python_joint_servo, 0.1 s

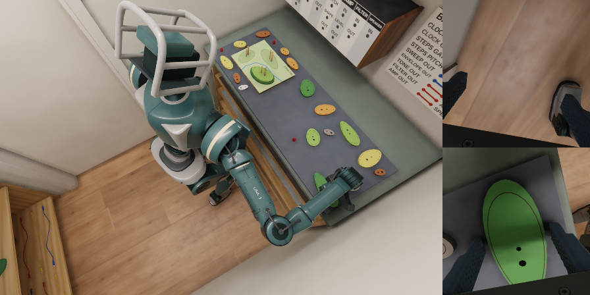R joints 119 114 -119 102 -103 91 104, 246 -590 825, -1 -2 -100, -92 39 0, 76. L joints 20 35 -114 48 -148 10 -102, 153 363 340, 0 1 -100, 0 -100 -1, 110. Torso joints 322. Base. Camera -138 -457 1773, 21 32 -92, 71 -70 -8
right.servo_j([2.070, 1.996, -2.069, 1.788, -1.799, 1.589, 1.810])
right.gripper.move(0.076)
left.servo_j([0.351, 0.613, -1.990, 0.833, -2.583, 0.177, -1.782])
left.gripper.move(0.110)
torso.move(0.322)
base.move(0.000, 0.000, 0.000)

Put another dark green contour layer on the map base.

right.servo_j([2.065, 1.998, -2.075, 1.793, -1.807, 1.574, 1.815])
left.servo_j([0.351, 0.612, -1.990, 0.832, -2.583, 0.177, -1.782])
